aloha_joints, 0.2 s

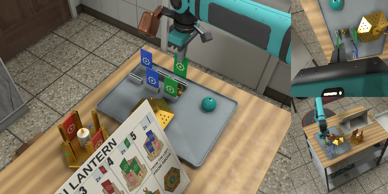R joints -1 11 87 0 81 -19, 775 10 951, 1 0 -100, -33 94 0, 3. Base. Camera 259 492 1581, 54 -35 -77, -56 -83 -2
[-0.014, 0.196, 1.522, 0.002, 1.414, -0.323, 0.02, 0.000, 0.000, 0.000]

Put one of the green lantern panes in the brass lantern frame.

[-0.075, 0.189, 1.442, 0.001, 1.503, -0.196, 0.00, 0.000, 0.000, 0.000]
